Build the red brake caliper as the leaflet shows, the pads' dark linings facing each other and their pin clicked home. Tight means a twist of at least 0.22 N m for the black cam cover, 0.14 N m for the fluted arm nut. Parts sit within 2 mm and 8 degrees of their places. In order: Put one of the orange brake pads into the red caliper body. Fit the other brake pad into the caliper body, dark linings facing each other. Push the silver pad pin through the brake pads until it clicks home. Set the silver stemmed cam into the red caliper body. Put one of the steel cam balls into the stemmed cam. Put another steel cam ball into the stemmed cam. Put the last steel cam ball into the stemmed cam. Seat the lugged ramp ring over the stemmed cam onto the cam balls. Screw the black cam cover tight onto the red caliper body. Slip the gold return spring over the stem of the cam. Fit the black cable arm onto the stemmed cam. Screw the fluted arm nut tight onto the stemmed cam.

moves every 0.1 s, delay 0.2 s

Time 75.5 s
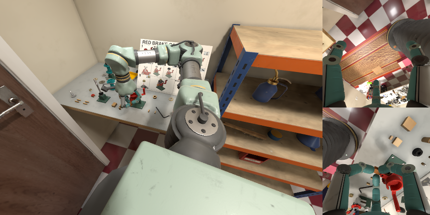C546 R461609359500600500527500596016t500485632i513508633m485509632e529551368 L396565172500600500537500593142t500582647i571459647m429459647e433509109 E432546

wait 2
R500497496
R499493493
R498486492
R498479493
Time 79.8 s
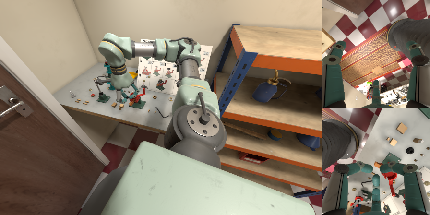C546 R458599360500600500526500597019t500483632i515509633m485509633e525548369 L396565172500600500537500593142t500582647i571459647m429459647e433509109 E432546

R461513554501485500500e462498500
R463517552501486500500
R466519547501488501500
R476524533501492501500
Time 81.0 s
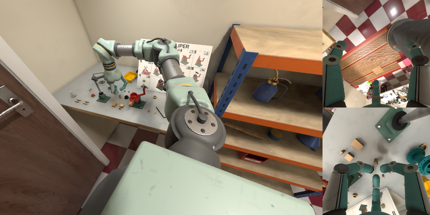C546 R437612390500600500502500600020t500482632i515509633m485509633e504549368 L396565172500600500537500593142t500582647i571459647m429459647e433509109 E432546

R502509498
R502518497
R502523497
R501521498
R501514498
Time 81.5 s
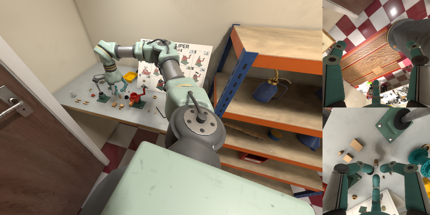C546 R437616389500600500502500600020t500482632i515509633m485509633e504551369 L396565172500600500537500593142t500582647i571459647m429459647e433509109 E432546

hold
hold
hold
R501500498
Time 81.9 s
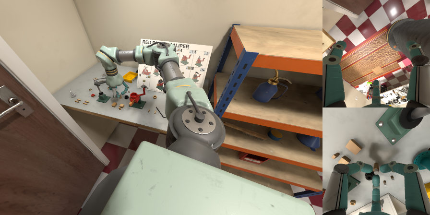C546 R437620389500600500502500600020t500482632i515509633m485509633e504552369 L396565172500600500537500593142t500582647i571459647m429459647e433509109 E432546

hold
Rt500505500i496497500m505498500
hold
Rt500505500i496497500m505497500
Rt500504500i495497500m505497500
Rt500504500i495498500m504497500
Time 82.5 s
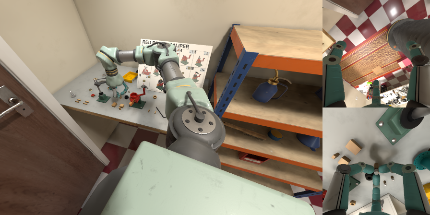C546 R437620389500600500502500600011t500487632i512507633m489507633e504552369 L396565172500600500537500593142t500582647i571459647m429459647e433509109 E432546

Rt500499500i499500499m501499499
Rt500501498i497498496m504498496
Rt500503496i494497494m507496494
Rt500505497i492496494m508495494
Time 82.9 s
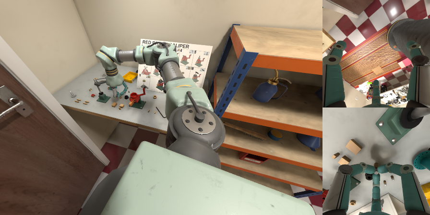C546 R437620389500600500502500600008t500488632i511506633m490506633e504552369 L396565172500600500537500593142t500582647i571459647m429459647e433509109 E432546

Ri492496495
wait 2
R500492498
R500483498
R501471497
R504462495500502500500
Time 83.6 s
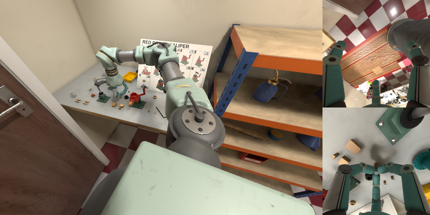C546 R437620389500600500502500600008t500488632i511506633m490506633e504552368 L396565172500600500537500593142t500582647i571459647m429459647e433509109 E432546

R511456487500505500500m507497495
R520453478500508500500
R530457467500511500500
R538464459500513499500
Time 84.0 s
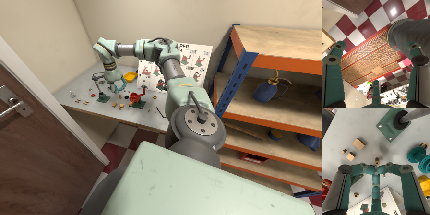C546 R439608388500600500505500600005t500489632i510505632m491505632e508547369 L396565172500600500537500593142t500582647i571459647m429459647e433509109 E432546

R544474454500514499500
R545481452499513499500
R544490454499512500500
R539498458499510500500
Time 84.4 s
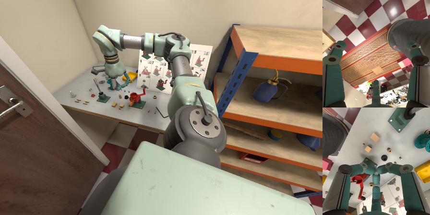C546 R450597376500600501518499598005t500489632i510505632m491505632e521545369 L396565172500600500537500593142t500582647i571459647m429459647e433509109 E432546

R527509470
R515517483
R505517492
hold
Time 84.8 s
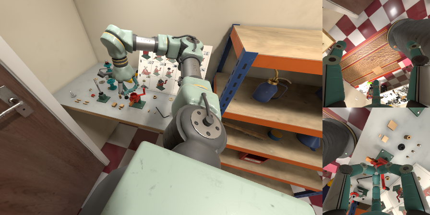C546 R461596364500600500528500596005t500489632i510505632m491505632e530548368 L396565172500600500537500593142t500582647i571459647m429459647e433509109 E432546

hold
hold
hold
hold
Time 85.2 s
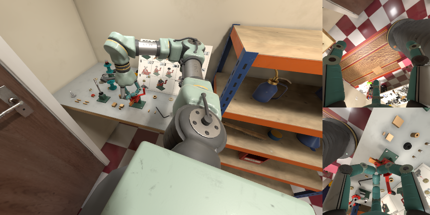C546 R462600363500600500528500596005t500489632i510505632m491505632e530548368 L396565172500600500537500593142t500582647i571459647m429459647e433509109 E432546

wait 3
R501503499
R502506499
R502509499
R501510499
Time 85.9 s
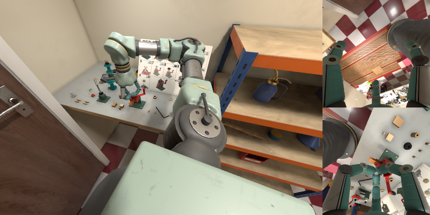C546 R462600363500600500528500596005t500489632i510505632m491505632e530548368 L396565172500600500537500593142t500582647i571459647m429459647e433509109 E432546

R501510498
R500510498
R500510498i494496495m506496496
R500509498
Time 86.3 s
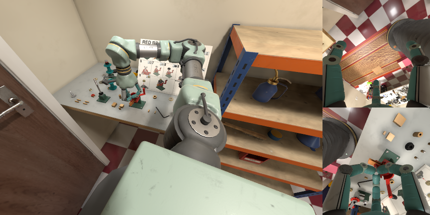C546 R462604364500600500528500596005t500490632i510505632m491505632e531549368 L396565172500600500537500593142t500582647i571459647m429459647e433509109 E432546

R501508498
hold
hold
hold
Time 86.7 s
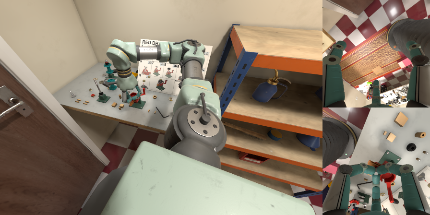C546 R462606364500600500528500596005t500489631i509505631m491505632e531550368 L396565172500600500537500593142t500582647i571459647m429459647e433509109 E432546

Rt500503498i496498497m505498497
Rt500501499i498499499m502499499
Rt500499500i501500500m499500500
R500501498t500498500i501501500m498501500
Rt500497500i503502500m497502500
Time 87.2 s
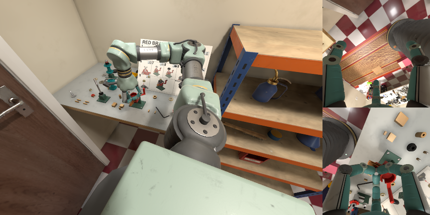C546 R462606364500600500528500596006t500489631i510505631m491505632e531550368 L396565172500600500537500593142t500582647i571459647m429459647e433509109 E432546

Rt500496500i503502500m497502500
hold
Rt500498501m497502501
Ri501501501
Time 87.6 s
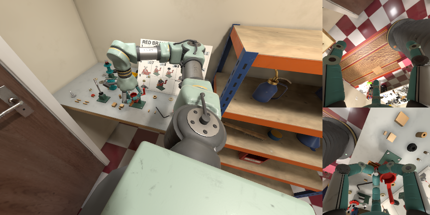C546 R462606363500600500528500596014t500485631i513507631m488507632e531550368 L396565172500600500537500593142t500582647i571459647m429459647e433509109 E432546

Rt500499501i501501501
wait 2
R500494499
R500489498
R500489498
hold
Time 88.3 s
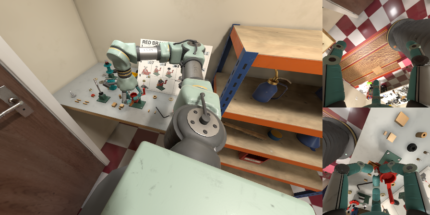C546 R462606363500600500528500596017t500483632i514508632m486508633e531550368 L396565172500600500537500593142t500582647i571459647m429459647e433509109 E432546

hold
hold
hold
Rt500505500i496498500m504497500
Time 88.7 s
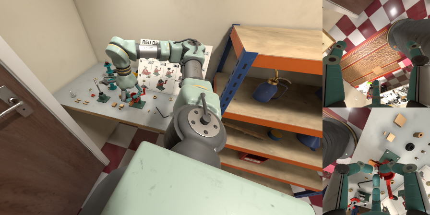C546 R462603363500600500528500596017t500483632i514508632m486508633e531549368 L396565172500600500537500593142t500582647i571459647m429459647e433509109 E432546

hold
Rt500505500i496498500m505497500
Rt500504500i496498500m505498500
Rt500504500i496498500m505498500
Rt500504500i496498500m505497499
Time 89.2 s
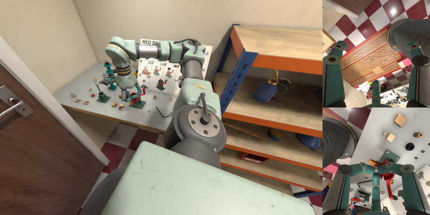C546 R462603363500600500528500596006t500489632i510506633m491505633e531549368 L396565172500600500537500593142t500582647i571459647m429459647e433509109 E432546

Rt500502498i496498497m504498496
Rt500503497i495497496m505497495
hold
Ri495497496
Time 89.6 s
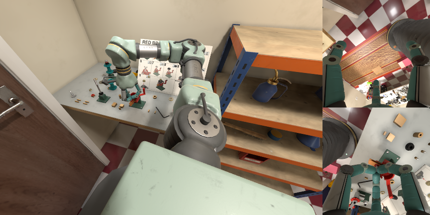C546 R462603363500600500528500596004t500490633i509505633m492505633e531549368 L396565172500600500537500593142t500582647i571459647m429459647e433509109 E432546

Rt500504497i494497495m506497496
Ri493496495m507496495
Rt500505496i492496494
Rt500506496m508496494
Ri491495493m509495493
R500503499
R500506499t500507495i490494492m510494493
R501509499t500508494i489494491m511494492
R501511499
R501512500t500509494i488493490m512493491
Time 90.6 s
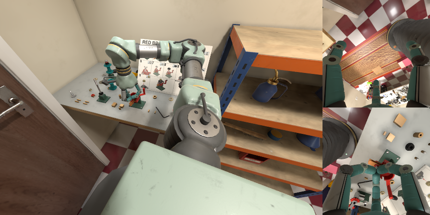C546 R462604364500600500528500596004t500490632i509505633m492505633e531550368 L396565172500600500537500593142t500582647i571459647m429459647e433509109 E432546

R500513500
R500513499t500510493i486492489m513492490
R501514499i486492488m514492489
Ri485492488m515491488
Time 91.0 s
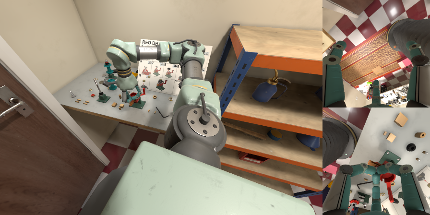C546 R462605364500600500528500596004t500490632i509505632m491505632e531550369 L396565172500600500537500593142t500582647i571459647m429459647e433509110 E432546

R501514500500500499500t500511493i485491488m516491488
hold
Rt500512492i483490487m517490487
hold
Rt500513492i482490486m518489486
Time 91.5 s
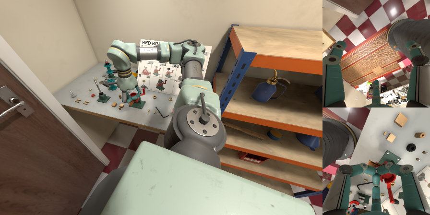C546 R461606365499600500528500596005t500490631i510506631m491505631e530550369 L396565172500600500537500593142t500582647i571459647m429459647e432509111 E432546

R501511500
R501508500
R501504500
R501501500
R500499499
hold
R500500499
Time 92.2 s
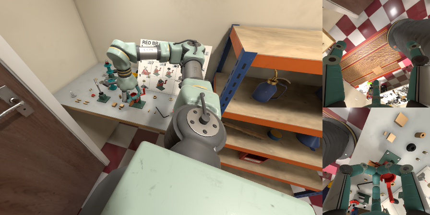C546 R462605364500600500528500596004t500490632i509505632m491505632e531550369 L396565172500600500537500593142t500582647i571459647m429459647e432509110 E432546

hold
hold
Rt500507495i490495493m510495493
Rt500500499i499500500m501500500
Rt500498500i501501500m499501500
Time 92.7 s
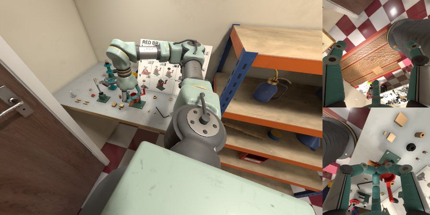C546 R462605364500600500528500596004t500489632i509505633m491504633e531550368 L396565172500600500537500593142t500582647i571459647m429459647e433509109 E432546

Rt500497500i503502500m497502500
Rt500496500i504503500m496503500
Rt500494500i505503500m494504500
Rt500496500m494504500
Rm495504500
hold
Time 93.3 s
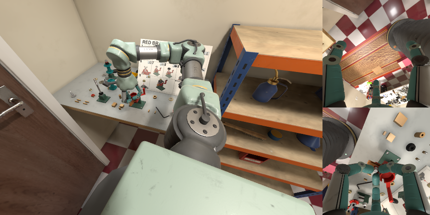C546 R462605364500600500528500596017t500483632i514508633m486508632e531550368 L396565172500600500537500593142t500582647i571459647m429459647e433509109 E432546

Rm501500500
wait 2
R501492498
R500484498
R500477498
